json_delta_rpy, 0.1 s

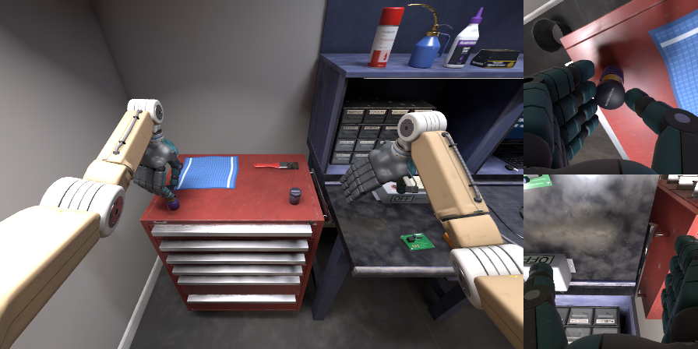R 649 -388 122, 25 0 -97, 0 100 -1, 156, tips 0 -96 181, 43 93 184, 14 93 184, -14 93 184, -43 93 184. L 680 344 108, -6 3 -100, 92 -39 -7, 38, tips 0 33 180, 43 -31 184, 14 -31 184, -14 -31 184, -43 -31 184. Camera 110 -1 594, 79 0 -61, 0 -100 0

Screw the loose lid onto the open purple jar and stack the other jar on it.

{"left": {"position": {"x": 0.7, "y": 0.3, "z": 0.7}, "grip": 0.15}}
